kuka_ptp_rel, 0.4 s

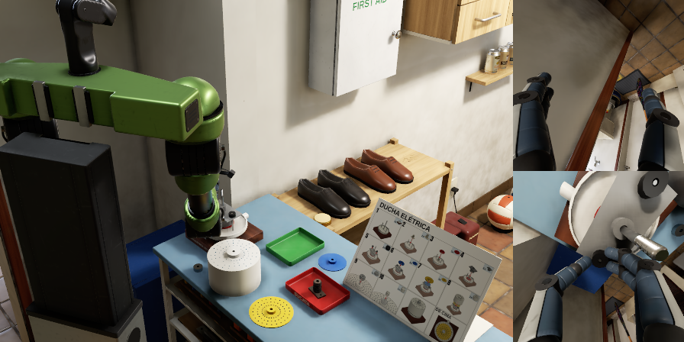R joints -23 26 77 -12 -64 -163, 646 3 1003, 0 -1 -100, -99 -13 1, 19, tips 0 -19 146, 12 17 147, -12 18 147. L joints 41 36 77 -30 -114 -46, 532 686 1112, 33 34 -88, -94 6 -33, 126, tips 0 75 145, 12 -74 147, -12 -74 147. Torso joints 772. Base. Camera -994 -765 2129, 82 30 -49, 34 -94 -2

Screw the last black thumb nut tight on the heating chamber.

R: PTP_REL {A1 -3.57, A2 4.40, A3 -7.10, A4 -21.79, A5 -13.06, A6 39.60}
R: GRIP(0.2)
R: SET_thumb({thumb_x 0.0, thumb_y 12.4, thumb_z -5.6})
R: SET_index({index_x 0.0, index_y -10.6, index_z -4.2})
R: SET_middle({middle_x 0.0, middle_y -8.7, middle_z -3.8})
